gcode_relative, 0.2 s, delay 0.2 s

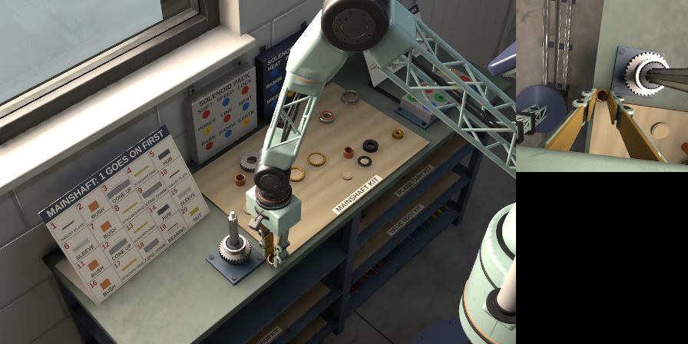R 530 400 46, 0 0 -100, 100 0 0, 30. Camera -238 1136 1531, 50 -45 -74, -68 -73 -2

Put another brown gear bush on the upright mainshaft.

G91 G1 X0.2 Y0.4 Z14.4 A0.0 B0.0 C0.0 S19.8
